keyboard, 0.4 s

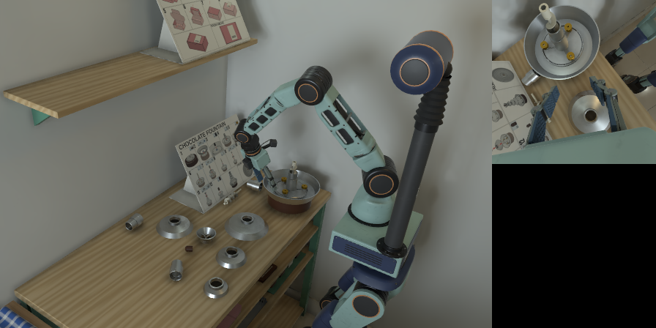R 139 953 1525, 35 90 26, 60 0 -80, 74. Base. Camera 1897, 3 50 87, 100 -6 0

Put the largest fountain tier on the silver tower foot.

> a54 f53 s61 k14 q12 j15
